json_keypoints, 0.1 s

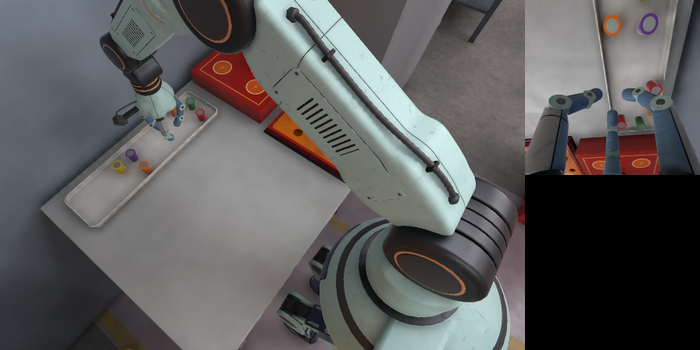R 574 1 871, 0 0 -100, 81 -59 0, 34, tips 0 -25 146, 21 12 147, -22 12 147. Base. Camera 84 231 1514, 30 -37 -88, -79 -61 -1
{"arm": {"points": [574.2, 1.5, 991.5, 552.2, 16.8, 871.5, 595.6, -14.9, 871.5], "thumb": [0.0, -25.2, 146.5], "index": [21.1, 12.4, 146.8], "middle": [-21.6, 12.5, 146.9]}, "base": [0.0, 0.0, 0.000]}

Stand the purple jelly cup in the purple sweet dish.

{"arm": {"points": [603.1, 44.6, 990.5, 581.5, 60.5, 870.5, 625.1, 28.6, 870.5], "thumb": [0.0, -24.9, 147.0], "index": [21.3, 12.6, 146.9], "middle": [-21.9, 12.6, 147.0]}, "base": [0.0, -0.1, 0.000]}
